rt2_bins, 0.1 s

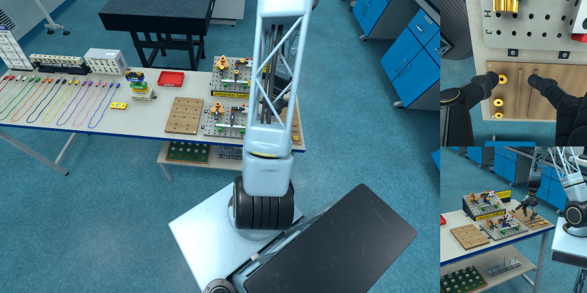R 398 -400 91, 1 0 -100, 77 -64 1, 46, tips 0 -36 176, 30 124 158, 0 34 178, -30 118 163. Camera -3 165 877, 44 -29 -85, -55 -83 0

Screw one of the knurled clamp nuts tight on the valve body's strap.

0 119 126 120 128 128 128 178 128 128 128 128 128 128 128 128 128 128 127 129
